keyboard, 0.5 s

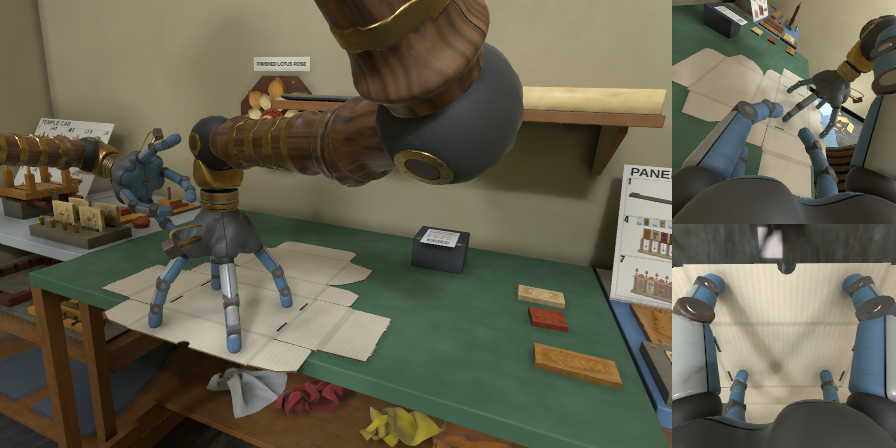R -179 343 645, 0 100 1, -38 -1 93, 195, tips 0 -109 179, 109 0 179, 0 111 179, -110 0 179. L -319 205 862, 89 26 -39, 12 -93 -34, 195, tips 0 138 164, 15 0 179, 0 -110 179, -47 0 179. Base. Camera 360, 1 27 96, 100 -4 0

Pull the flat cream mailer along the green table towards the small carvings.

R> d7 r1 s6 x10 middle 1 -1 0 ring 1 0 0 L> d5 f1 s2
